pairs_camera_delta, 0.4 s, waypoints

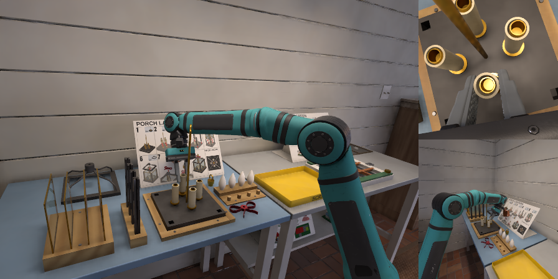R -102 153 943, 13 98 -17, -93 6 -37, 25. Base. Camera 555, 7 -95 -31

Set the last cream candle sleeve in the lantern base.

position x=-1 y=+10 z=+3 rotation rx=+0.3 ry=+0.1 rz=-0.2 grip=-5 | base forward=+0 left=+0 turn_left=+0.0
